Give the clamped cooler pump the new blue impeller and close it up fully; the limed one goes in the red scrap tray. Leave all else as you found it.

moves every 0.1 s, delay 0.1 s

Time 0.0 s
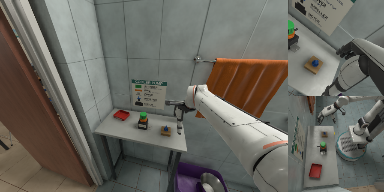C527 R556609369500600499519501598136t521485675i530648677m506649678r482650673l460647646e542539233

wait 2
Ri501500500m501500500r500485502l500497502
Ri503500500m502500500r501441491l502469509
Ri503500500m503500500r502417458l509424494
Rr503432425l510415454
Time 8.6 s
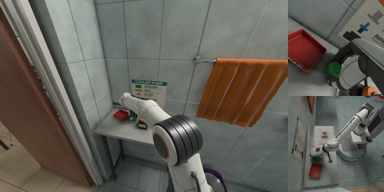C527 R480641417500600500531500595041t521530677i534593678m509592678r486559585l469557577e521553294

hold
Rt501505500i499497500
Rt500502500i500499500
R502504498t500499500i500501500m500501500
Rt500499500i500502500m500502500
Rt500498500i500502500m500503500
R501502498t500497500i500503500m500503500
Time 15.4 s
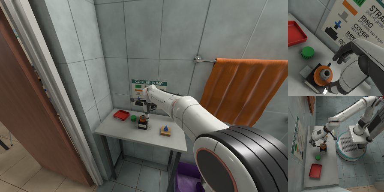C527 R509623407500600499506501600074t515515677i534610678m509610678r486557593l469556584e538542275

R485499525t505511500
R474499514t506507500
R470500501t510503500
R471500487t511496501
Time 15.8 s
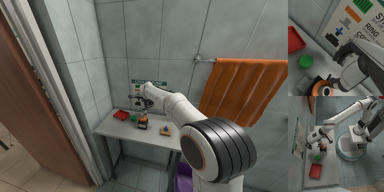C527 R500623414500600499505501600055t516535675i534611678m509610678r486557593l469556584e534545283

R479501476t510489501
R492502469t505483502
R505502469t498482502
R519501475t494485501
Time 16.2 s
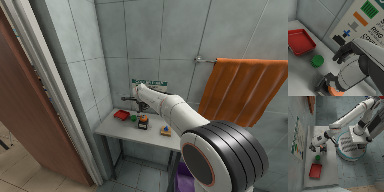C527 R495623404500600500506500600065t531524676i534611678m509610678r486557593l469556584e535542275

R527501484t491491500
R531500497t490497500
R529500509t491503500
R521499521t494506500
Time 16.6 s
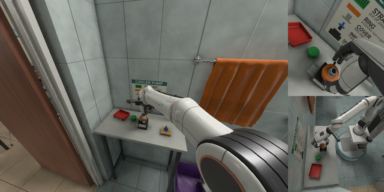C527 R506623402500600500506500600077t520512677i534611678m509610678r486557593l469556584e539540271

R510499527t497509500
R497499528t501510500
R485499524t505511500
R474499514t507508500
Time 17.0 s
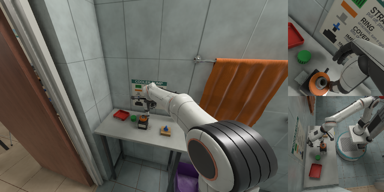C527 R507623413500600499505501600066t512523676i534611678m509610678r486557593l469556584e536544281

R468500503t510503500
R470500487t510496501
R477501475t507491501
R491501467t503487502
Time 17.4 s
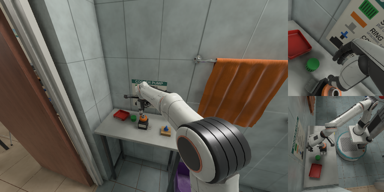C527 R495623411500600500506500600056t527533676i534611678m509610678r486557593l469556584e534544280

R504501466t498487501
R515500471t495490501
R520500478t493495500
R517498484t494499500
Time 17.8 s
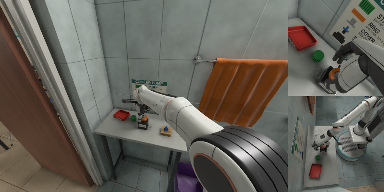C527 R499623399500600501506500600071t524518677i534611678m509610678r486557593l469556584e537540269

R510496489t497503500
R504497494t499504499
hold
Rt500502500
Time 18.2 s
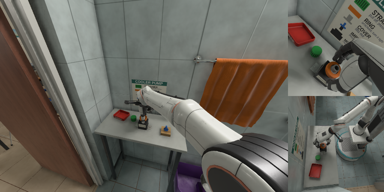C527 R501622396500600500506500600068t521522676i534611678m509610678r486557593l469556584e539539266

hold
Rt500502500i500498500m500497500
Rt500508500i500492500m500492500
R501498499t500512500i500489500m500488500
Rt500511500i500489500m500488500
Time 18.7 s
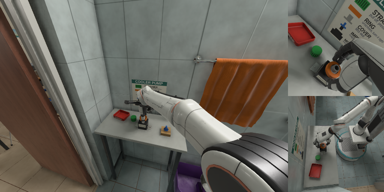C527 R501622396500600500506500600057t521527677i534605678m509605678r486557593l469556584e539539267

R501498499t500499500i500501500m499500500
R501497499t501507498i499499499m499498498r500500499l501500499
R501496499t501516497i498495499m499494497r500500496l501501496
R501495499t502522495i498490498m500490497
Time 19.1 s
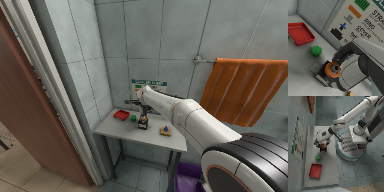C527 R501621396500600500506500600051t522530676i534603677m508602678r486557593l470556584e539539266

R501496499t501520496r500500496l501501496
Rt501521496i499488498m500488497r500500496l501501497
Rr500500496l501501497
Rr500501496l500501497
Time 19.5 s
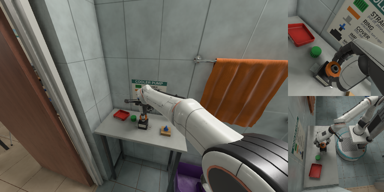C527 R501620396500600500506500600049t521531676i534602678m509601678r486558587l470557578e539539266

Rr500501496l500500497
R500497499i499490498m500490497r500501496l500501497
R501488499
R503480500500499500500t501520496i499491498m500491497r499501497l500501497
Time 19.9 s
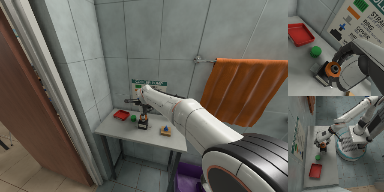C527 R501620396500600500506500600049t521531676i534602678m509601678r486558582l470558575e539539266

R516478506500497500500t501519496r499502498
R531482513500494500500r499502498
R544491519500492500500r500502499
R547501521500492500500m500491498
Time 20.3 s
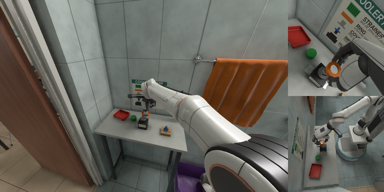C527 R510612400500600500499500600049t521530676i534601678m509601678r486560580l469559572e541540267

R544517519501493500500
R535532514501494500500
R520545507501496500500
R508551502
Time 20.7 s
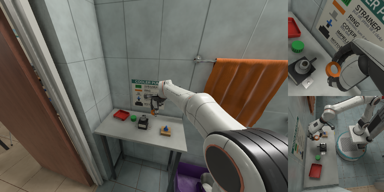C527 R526621408500600499489501599049t521531676i534602678m509601678r486561580l469559572e543541274

R501546499
R500537498
R499524498
R500513499
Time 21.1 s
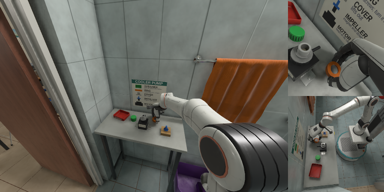C527 R527640408500600500488500599049t521531676i534602678m509601678r486561580l469559572e543542278

R500504499
hold
hold
Rt500509499i499496500m500495499
Rt500499500i500499500m500499500
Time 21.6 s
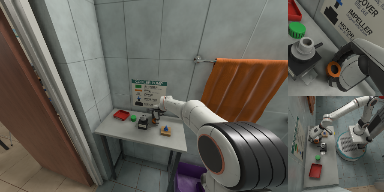C527 R527641408500600500488500599050t521531676i534602678m509601678r486561580l469559572e543542278

R500500498i500501500m500501500
Rt500498500i500501500m500501500
Rt500498500i500502500m500502500
R500498499t500497500i500503500m500503500
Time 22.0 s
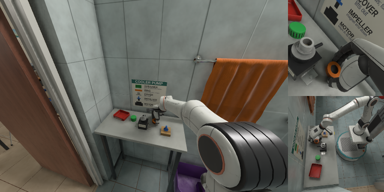C527 R527641408500600500488500599054t521528676i534604678m509603678r486561580l469559572e543542278

R500491499t500491500i500509500m500511499r500498505l501498505
R501481499t501486500i500513500m500515499l500498505
R501467499t501489500r500496506l501498508
R500458499m500505500r500498507l501499506
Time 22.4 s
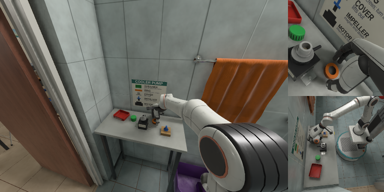C527 R527634408500600500488500599080t521516676i534616678m509617678r486558585l469557578e543541276

R499452498t500499500r500499506l500500504
R497452497500501500500r500501505l500500502
R489458494500505500500r500500503l500500502
R481470490500508500500r500500503
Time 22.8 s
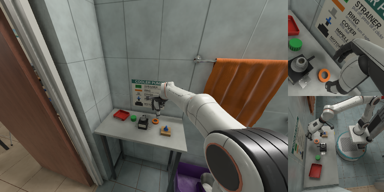C527 R525615407500600501492499600082t521515676i534618678m509618678r486557592l469556583e542540271

R480483490500508500500l501499502
R485492492501506500500
R492498496
R497499498
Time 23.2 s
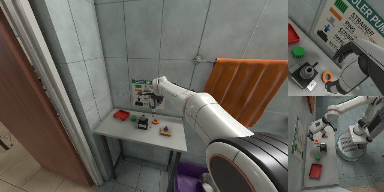C527 R518610404500600502501498600082t521515676i534618678m509618678r486557594l470555585e541540268

hold
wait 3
Rt500499500i499502500m500499500
Rt500493501i497510501m499485496
Rt500482501i493520501m498455470
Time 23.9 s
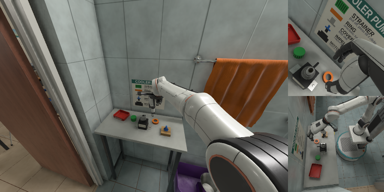C527 R518611404500600502501498600084t521512677i533621678m508614677r486557594l470555585e541540268

Rt500475499i492524499m499448444
Rt500478498i491519497m502466439
Rm502489466
Rm501497489
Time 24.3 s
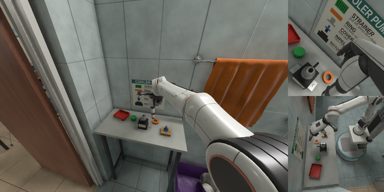C527 R518611404500600502501498600099t521485675i522648676m509562611r486557594l470555585e541540268

Rm500500494
hold
R498499497500501500500t500510502i500495502
R493499495500503500500t500516502i500489502
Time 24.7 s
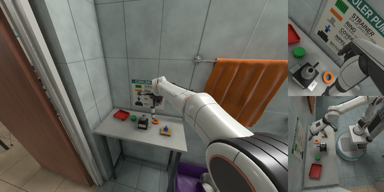C527 R518611404500600501501499600097t521487676i522647677m509562606r486557594l470555585e541540268

R489499494500505500500t500515501
R487499493501505500500t500510500i500490500
R487499493501505500500t500509500i500489500
R487499493500505500500t500511500i500489500
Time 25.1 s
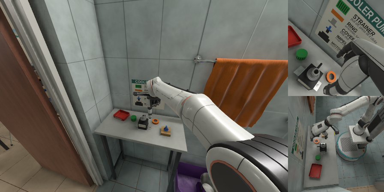C527 R512610402500600503509497600072t521504677i522631678m509562605r486557594l470555585e540539266

R488500493500505500500t500510500i500489500
R488500493500505500500t500509500i500489500
R487499493500505500500t500508500i500489500
R487499494501505500500t500508500i500489500
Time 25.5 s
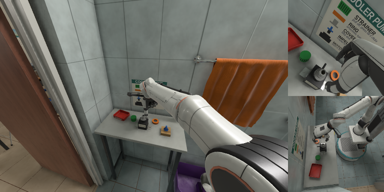C527 R507611399501600503517497599052t521516677i522617678m509562605r486557594l470555585e539539265

R488499494501505500500t500509500i500489500
R489499493500504500500t500509500i500495500
R492499495500503500500t500502500i500495500
Rt500503500
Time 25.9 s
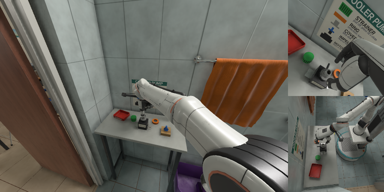C527 R502610397501600504523496597038t521526677i522607678m509562605r486557594l470555585e538539265

Rt500508498i500490498m500500499r500500498l500500499
Rt500502500i500499500m500500501r499500500l500500501
Ri499502500m500500501l500500501
R501504499t500503501i499497501m500500501r500500501
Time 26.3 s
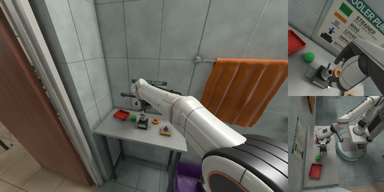C527 R501610397501600504523496597033t521528677i522604678m509562606r486557594l470555585e538539265

R501514499t500511500i500489500
R501519499t500513500i500488500
R501516499t500513500i501487500
R501508499t500511500i501489500
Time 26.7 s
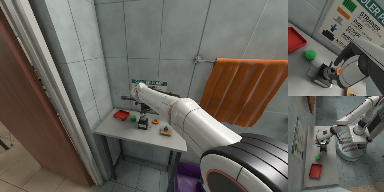C527 R502617397501600504523496597014t522542677i522592678m509562606r486557594l470555585e538539266

R501503499t500503499i500495499m500500499r500500499l500500499
Rt500506498i500493498m500500496r500501496l501501497
Rt501511496i501490496m500499495r500500496l501501496
Rt501512497m500500495r500500496l501501496
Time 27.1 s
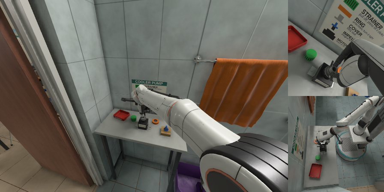C527 R502618397501600504523496597007t521546676i522585678m509562602r486557591l470556582e538539266

Rt501512497i502489497m500500495r500500496l501501496
R500494499m500500495r500500496
R501486499m500500496r500501496l500501497
R501481499m500500496r500501496l500501497
